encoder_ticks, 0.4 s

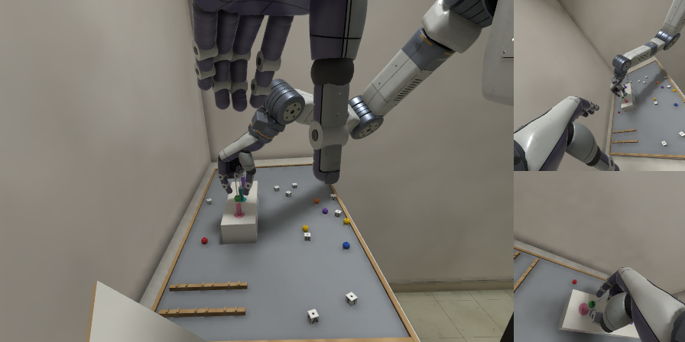R joints 26 31 -36 108 13 -84 58, 561 -190 136, 3 9 -100, 96 -28 0, 13, tips 15 27 125, 15 67 125, 6 43 70, -10 41 64, -22 40 57. L joints 42 49 -24 120 88 -75 -15, 479 151 363, 11 -23 -97, -40 88 -26, 96, tips 15 12 123, 21 -106 124, 4 -106 125, -13 -107 122, -28 -104 102. Torso joints 851. Base. Camera 493 349 408, 3 -92 -39, -100 -1 -7
2346,2402,1634,3280,2196,1090,2704,13,15,27,125,15,67,125,6,43,70,-10,41,64,-22,40,57,2530,2607,1777,3409,3051,1191,1876,96,15,12,123,21,-106,124,4,-106,125,-13,-107,122,-28,-104,102,851,0,0,2048

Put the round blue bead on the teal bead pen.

2430,2409,1680,3355,2289,964,2647,13,15,27,125,15,67,125,6,43,73,-10,40,66,-21,40,59,2530,2606,1777,3409,3050,1191,1877,96,15,12,123,21,-106,124,4,-106,125,-13,-107,122,-28,-104,102,851,0,0,2048
